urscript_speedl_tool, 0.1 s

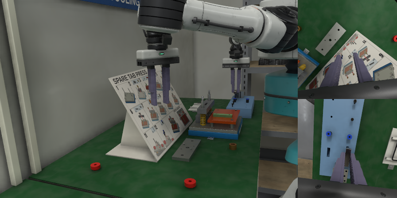R 433 274 1325, 0 100 0, -91 0 41, 13. L 25 192 829, 0 100 0, -90 0 -44, 33. Base. Camera 370, -1 22 98, 100 6 0

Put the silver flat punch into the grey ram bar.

speedl(in_tool([0.111, 0.024, -0.128, 0.00, 0.00, 0.00]), a=5) # right
rq_move(255) # right
speedl(in_tool([0.000, 0.000, 0.000, 0.00, 0.00, 0.00]), a=5) # left
rq_move(189) # left
set_base([0.000, 0.000, 0.00])
